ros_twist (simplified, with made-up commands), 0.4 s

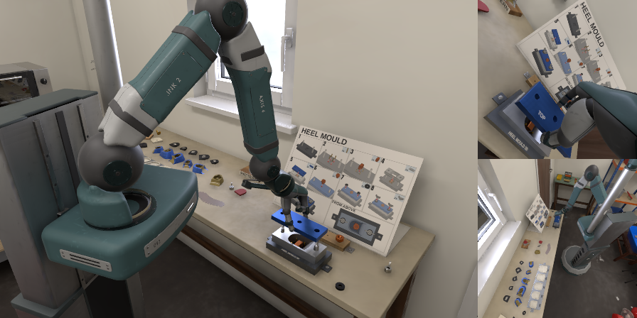R 360 346 112, 22 -10 -97, 40 92 0, 36, tips 14 12 124, 15 81 125, 6 45 63. Base. Camera 479 -449 682, -31 85 -43, 94 34 -2

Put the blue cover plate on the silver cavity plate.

twist: {linear: {x: 0.004, y: -0.001, z: -0.001}, angular: {x: 0.01, y: -0.01, z: -0.01}}
gripper: {position: 0.022}
thumb: {thumb_x: 0.001, thumb_y: -0.002, thumb_z: 0.002}
index: {index_x: 0.000, index_y: 0.000, index_z: 0.000}
middle: {middle_x: 0.000, middle_y: 0.000, middle_z: 0.000}
cmd_vel: {linear: {x: 0.000, y: 0.000}, angular: {z: 0.000}}
